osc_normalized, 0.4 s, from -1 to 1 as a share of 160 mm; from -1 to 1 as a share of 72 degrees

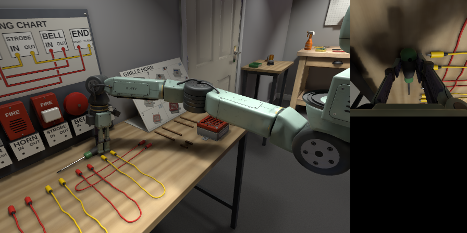R 840 353 25, -4 20 -98, -98 -17 0, 33. Base. Camera 131 483 449, 73 -52 -44, -60 -80 -6

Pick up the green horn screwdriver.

[-0.008, -0.010, 0.087, 0.001, -0.003, 0.003, 0.55, 0.000, 0.000, 0.000]
